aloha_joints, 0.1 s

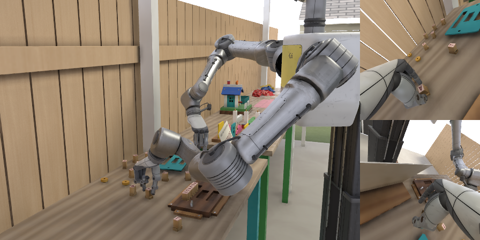R joints 71 83 -101 129 115 -36 -71, 405 -282 113, 0 0 -100, -28 96 0, 25, tips 14 22 133, 17 79 135, 7 47 80, -11 44 71. L joints 45 27 -70 99 27 -57 44, 605 -28 36, 0 0 -100, -77 64 0, 18, tips 15 -27 134, 17 -75 136, 7 -47 80, -11 -43 71. Torso joints 840. Base. Camera 448 1145 543, 3 -98 -21, -100 -3 -1
[0.784, 0.479, -1.216, 1.719, 0.463, -1.003, 0.759, 0.18, 0.015, -0.027, 0.134, 0.017, -0.075, 0.136, 0.007, -0.047, 0.080, -0.011, -0.043, 0.071, 1.238, 1.441, -1.755, 2.249, 2.005, -0.634, -1.239, 0.24, 0.014, 0.022, 0.133, 0.017, 0.079, 0.135, 0.007, 0.047, 0.080, -0.011, 0.044, 0.071, 0.840, 0.000, 0.000, 0.000]

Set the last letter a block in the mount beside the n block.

[0.785, 0.479, -1.216, 1.720, 0.464, -1.003, 0.759, 0.16, 0.015, -0.029, 0.134, 0.017, -0.073, 0.136, 0.006, -0.047, 0.079, -0.011, -0.043, 0.072, 1.238, 1.441, -1.755, 2.249, 2.005, -0.634, -1.239, 0.24, 0.014, 0.022, 0.133, 0.017, 0.079, 0.135, 0.007, 0.047, 0.080, -0.011, 0.044, 0.071, 0.840, 0.000, 0.000, 0.000]
